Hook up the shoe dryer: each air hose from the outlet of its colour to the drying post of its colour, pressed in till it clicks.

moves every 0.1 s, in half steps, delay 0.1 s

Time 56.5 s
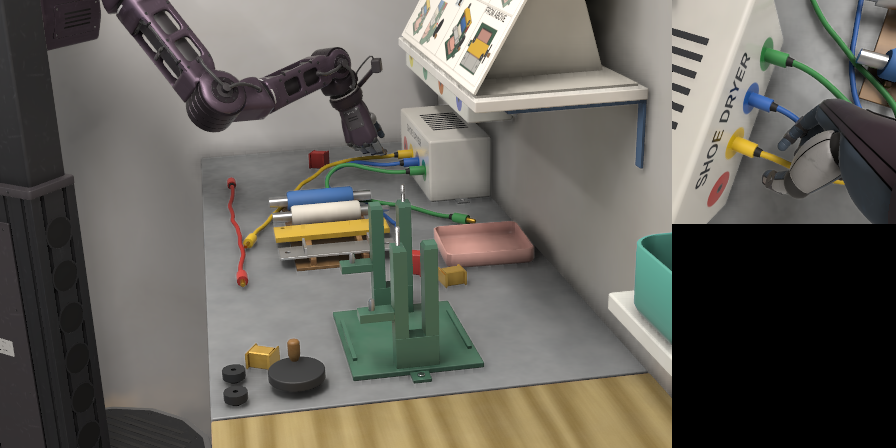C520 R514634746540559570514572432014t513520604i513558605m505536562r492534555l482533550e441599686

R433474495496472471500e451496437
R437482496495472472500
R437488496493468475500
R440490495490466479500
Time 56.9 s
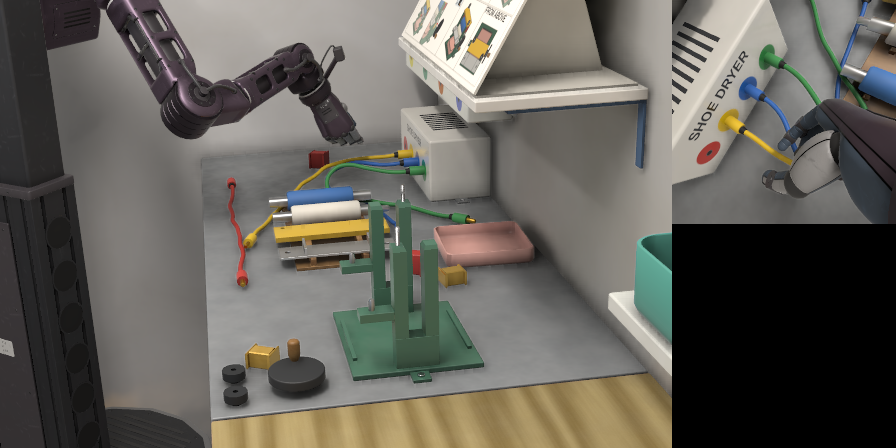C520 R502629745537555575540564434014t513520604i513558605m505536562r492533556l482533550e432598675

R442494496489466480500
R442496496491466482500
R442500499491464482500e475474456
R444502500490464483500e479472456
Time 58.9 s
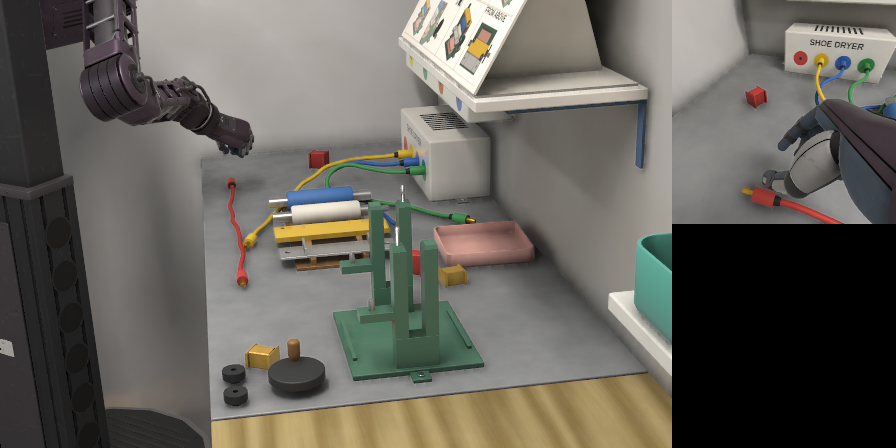C520 R442637744492580559599501512014t513520604i513558605m505536562r492533556l482533550e408584652

R462524505487490498500
R473520503
R486510503497498501500
hold
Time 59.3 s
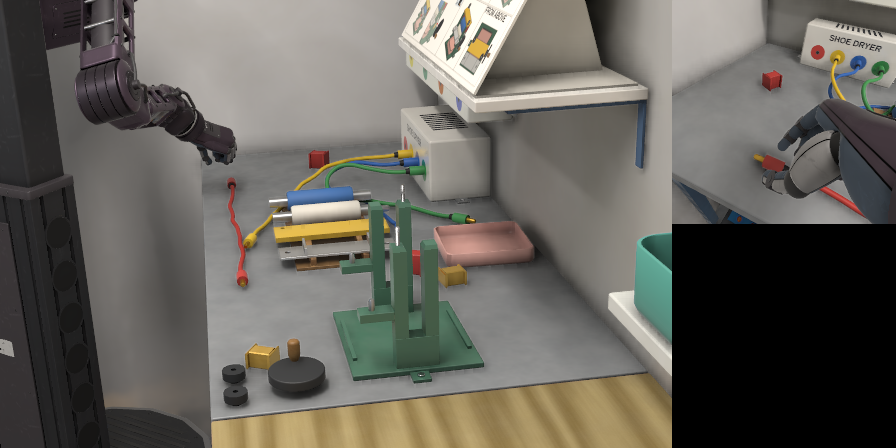C520 R435642744490585552598500518014t513520604i513558605m505536562r492533556l482533550e406585653

hold
hold
hold
hold
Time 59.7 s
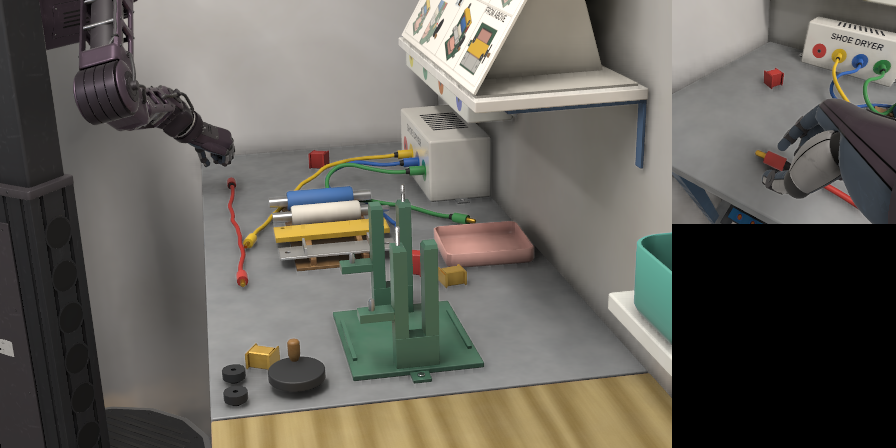C520 R435642744490585552598500519014t513520604i513558605m505536562r492533556l482533550e406585653

hold
R501500503
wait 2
R511512505
R523528509499502502500
R531544512499504502500
R529552510
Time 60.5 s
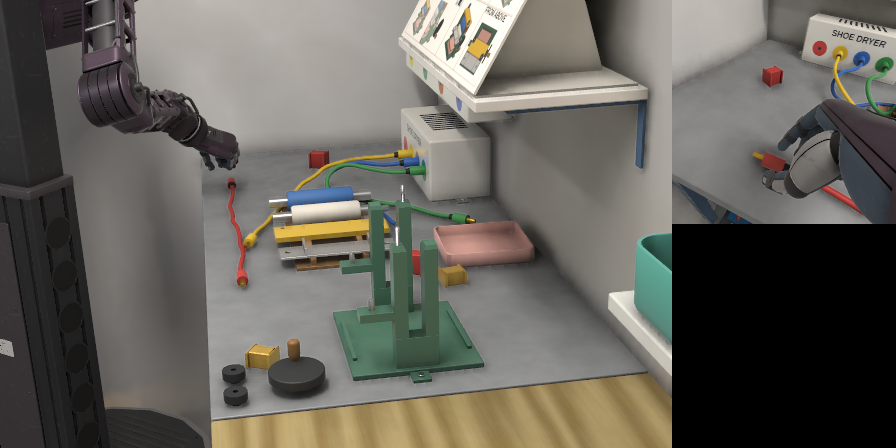C520 R439646745490585552598501518014t513520604i513558605m505536562r492533556l482533550e408588655

R517550507498504499500e501524520
R508542503
R502524501
hold
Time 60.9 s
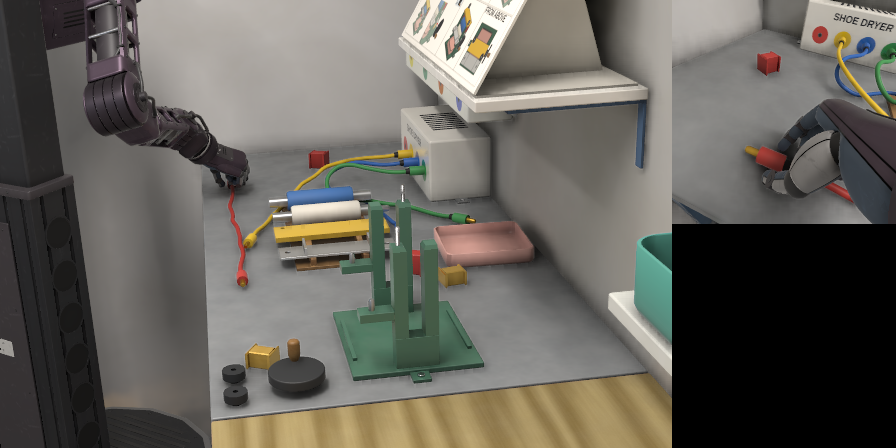C520 R441654745491585552599500516014t514521604i513558605m505536562r492533556l482533550e408592658

R499502502
Rt499504500i500497500
hold
Rt499505500
Rt499505500i500497501
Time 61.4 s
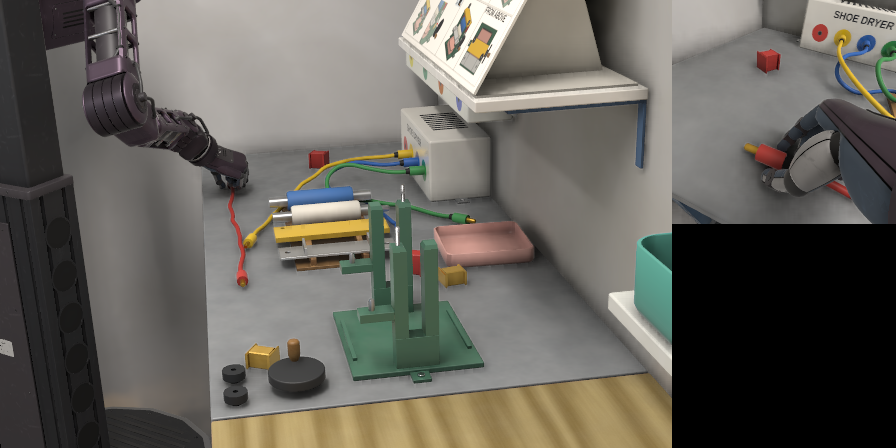C520 R441654745491585552599501516011t514522605i513556605m505536562r492533556l482533550e408592658

Rt499505500
Rt499506499i500496500
Rt499506500i500494500
Rt499502499i500497499
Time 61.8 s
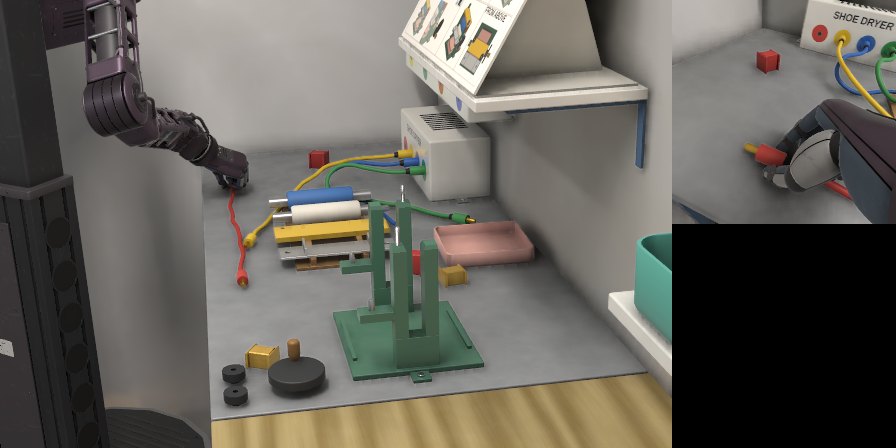C520 R441654745491585552599500516007t514526605i513553606m505536562r492533556l482533550e408592658

Rt500508497i501492497m500500499r500500499l500500499
Rt500514495i502486495m500500497r500500497l501500498
Rt500517494i502484494
Rm500500497r500500497l501500498
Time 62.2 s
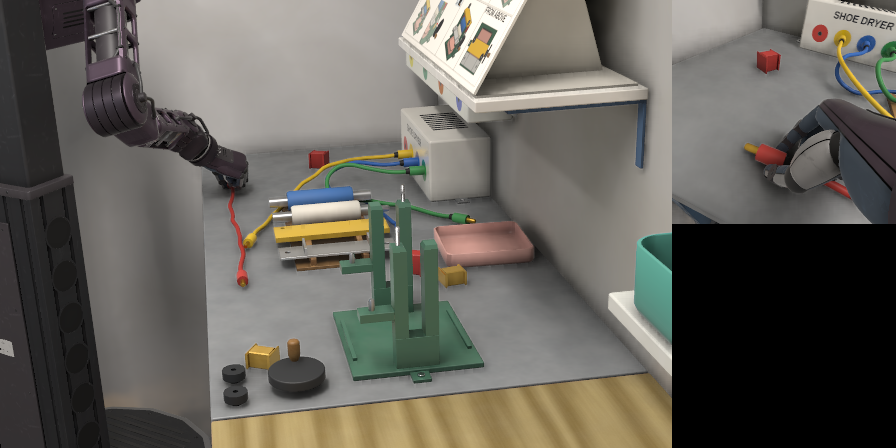C520 R441654745491585552599500516005t514527604i513551605m505537559r492533553l483533547e408592658

Rt501516495m500500497l500500498
Rr500500498l500500498
Rm500500497r500500498l500500498
hold
Rm500500498r500500498l500501498
Rm500500498r500500498
R501492503500500500500
R505476503502500501500
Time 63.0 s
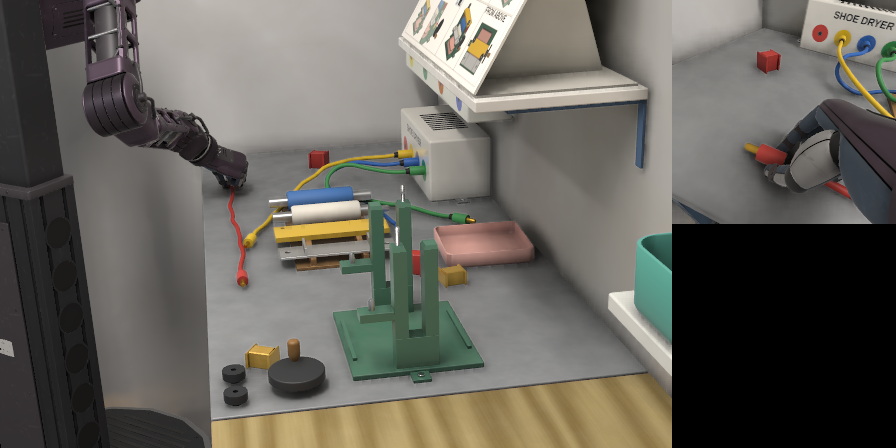C520 R441654745491585552599501516005t514527604i513551605m505537554r492533549l482534544e408591658

R513454506507504505500t500514496i502488496m500501499r500501499l500501499
R519440508509514511500t500509498i501492498
R528438512513522516500t500507498i501494498
R537444513514528522500i501493498r499501500
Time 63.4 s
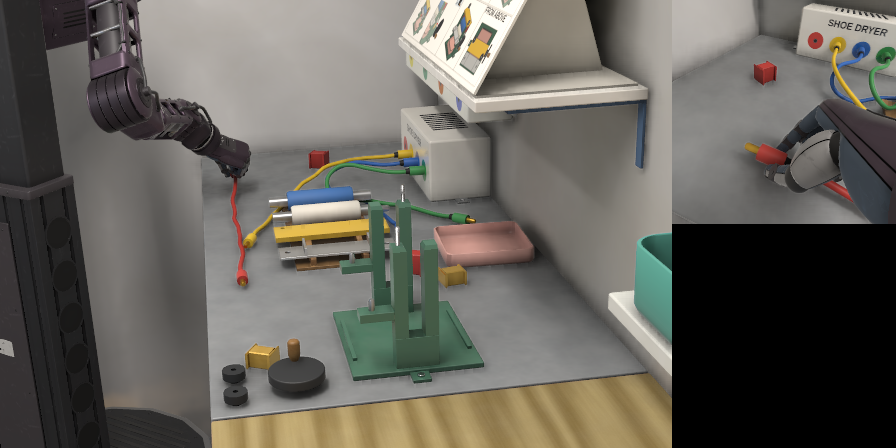C520 R445644746490581557599506508006t513527605i513552605m505538553r492534548l482535543e411589656

R544454514516530523500t501509497i502491497e535496505
R551464514516530523500t501507498i501493498r500501500e538500509
R555474516514530522500t501509498i501491498r500501499e531506514
R556482514514530522500t501507498i501493498r500501500e526510518
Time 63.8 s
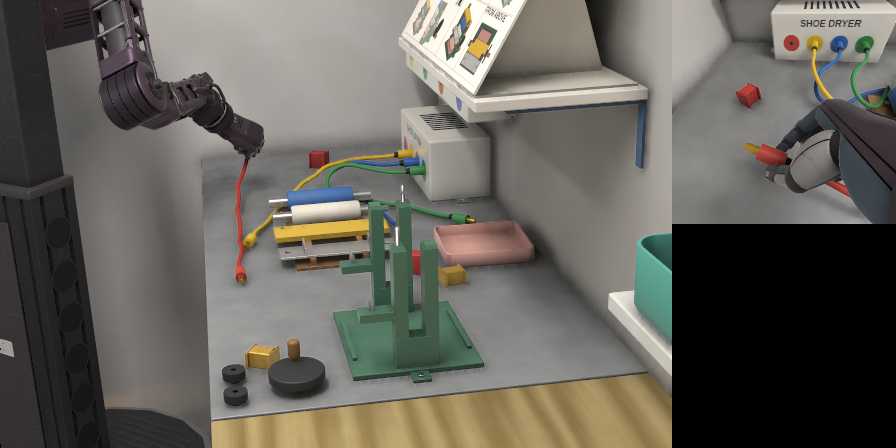C520 R453637749490574566598520492006t513527604i513552605m505538553r492535548l482535543e418589657

R555488516514532522500m500500501
R554494513516532523500l500500501
R553496512516532523500
R551498511514532522500
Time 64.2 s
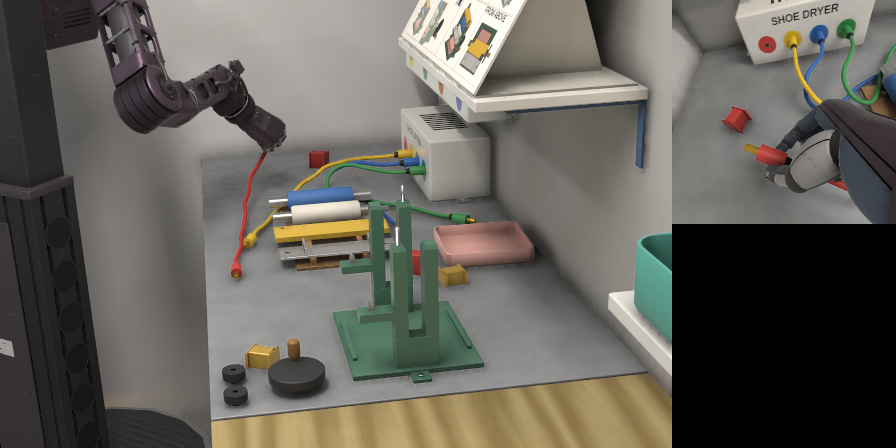C520 R465634751495564576588538473006t513527604i513552605m505538554r491536548l482535544e422592662

R549500514514532522500
R549504514514532522500
R547504513514532522500e517518531
R547504513511532522500
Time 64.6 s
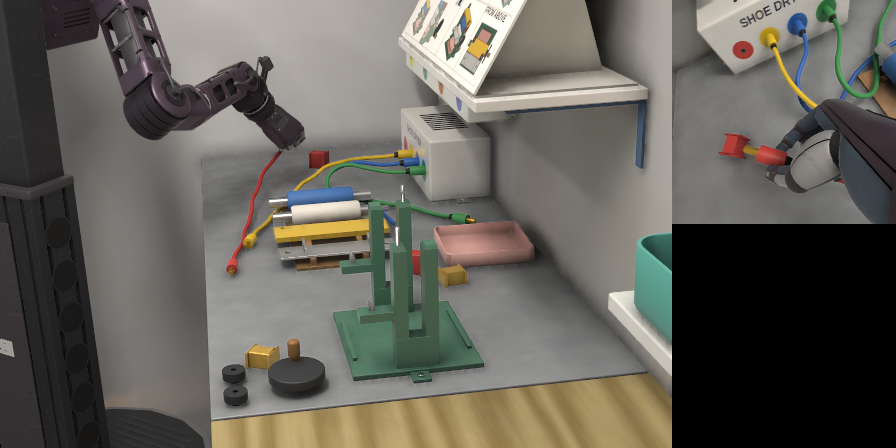C520 R474634754502557582576552462006t512527604i513553605m505538554r491536548l482535544e424596668

R547502513511532522500
R546502515511534522500
R544502514511534522500t503507498
R546504515510534521500
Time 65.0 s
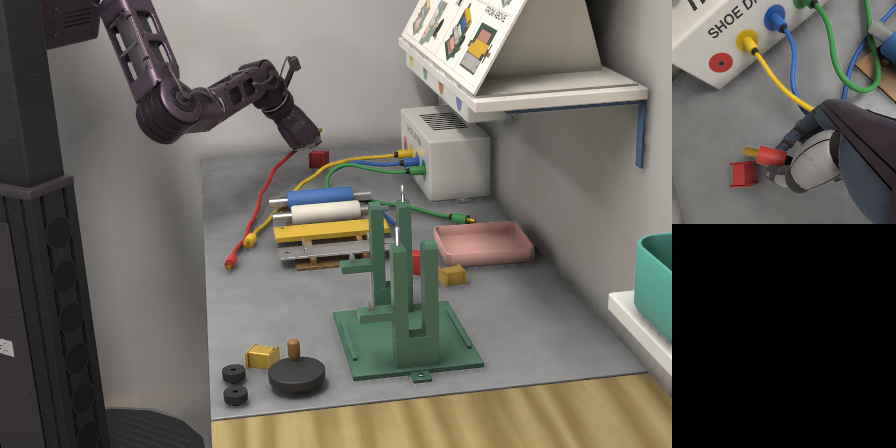C520 R484635756512551585558566452006t512527604i513553605m505538554r491536548l482535544e427600675

R547506516507534522500
R547506516507536522500
R547506516504536522500e530512555
R551506518501536520500
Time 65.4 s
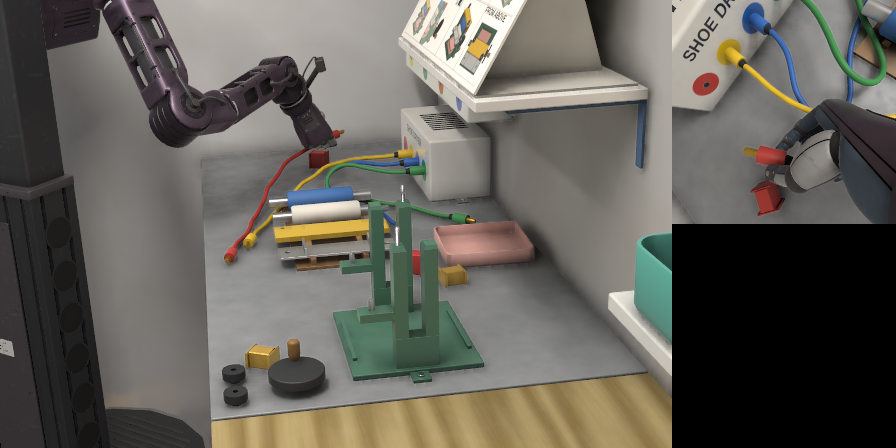C520 R493636758524549584535576445006t513527604i513553605m505538554r491536548l482535544e431604686

R552506519495538518500t501508498i501491497
R557510520493538517500t500507499i500492498
R560516519495536514500t501508498i501491497
R565526518498528511500t502510497i502489497m500500499r500500499l500500499
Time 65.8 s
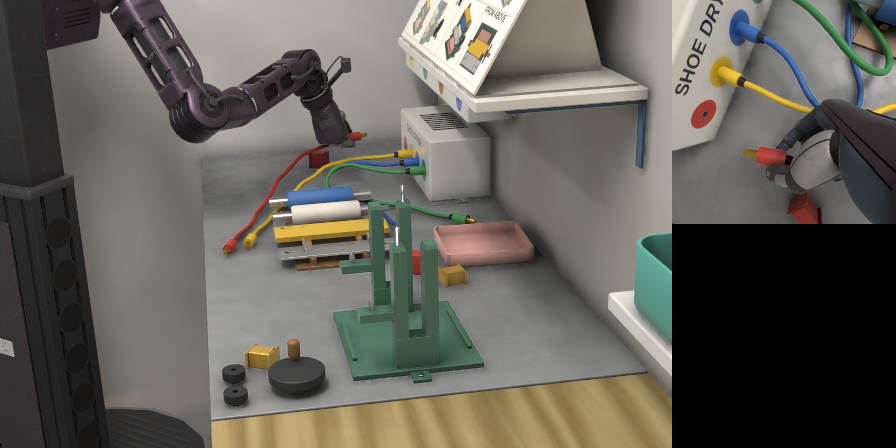C520 R505638762538555575510577438006t511527604i513553605m505538554r491536548l482535544e439605700

R560530515498520506500t502512496i502487496
R549528510t503513496i502486495
R531520504t503515495i502484494r500501499
Ri502483494
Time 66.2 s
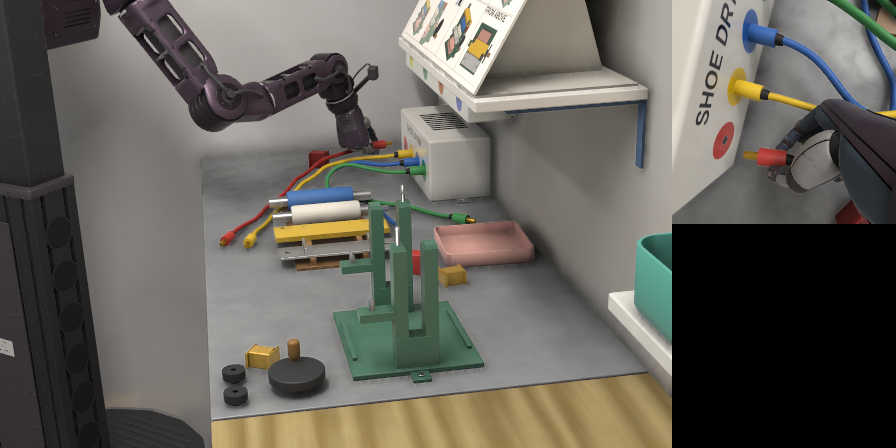C520 R516644764544557569500577436005t511528604i513552605m505538553r492536547l481535543e444603708

Rt503513496i502486495
R498498499t503508498i502491497
Rt503506498i501492498
Rm500500501r500499501
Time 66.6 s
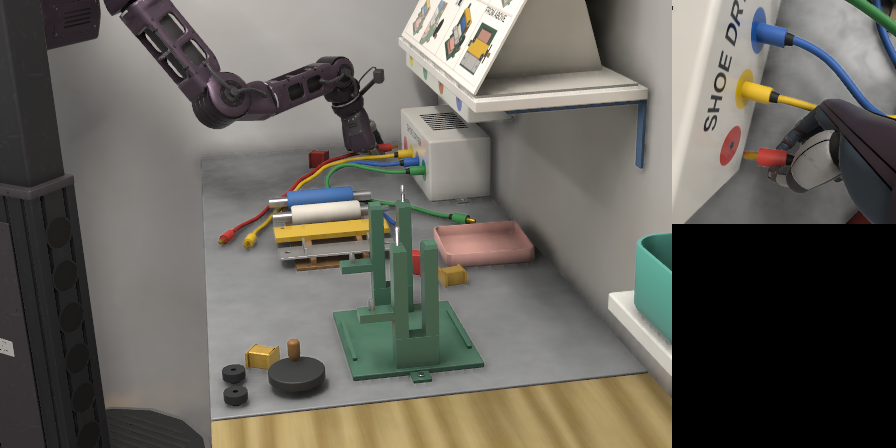C520 R517644764544557569500577436005t511527604i513553605m505538553r492536547l481535543e444603709

Rl501500501
hold
hold
R496498499502500501500
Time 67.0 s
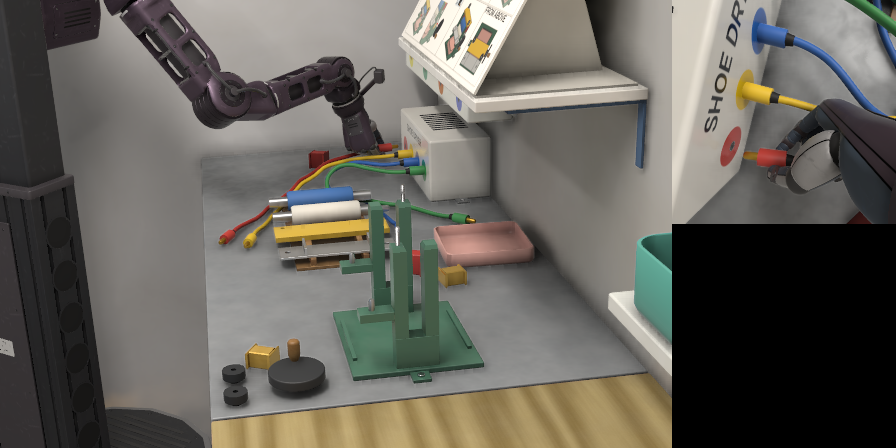C520 R517644764544557569500577436005t511527604i513553606m505538554r492535548l482535544e444603709

hold
hold
hold
hold
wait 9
